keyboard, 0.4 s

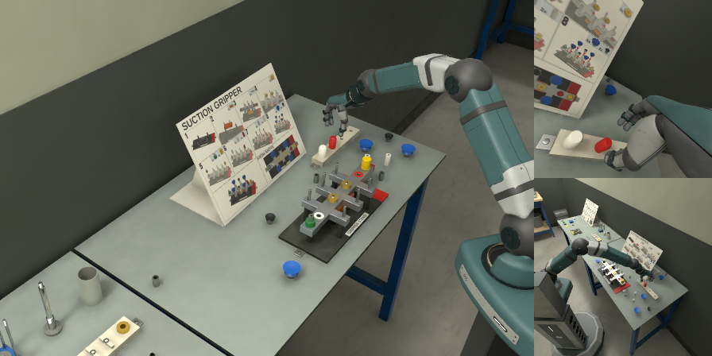R 254 990 1513, 0 100 0, -46 0 89, 48, tips 15 16 124, 24 78 126, 6 79 126. Base. Camera 1906, 3 62 78, 100 -5 0

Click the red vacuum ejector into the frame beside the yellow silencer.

> f35 s1 x15 thumb 0 8 0 index 0 -10 0 middle 0 -10 0
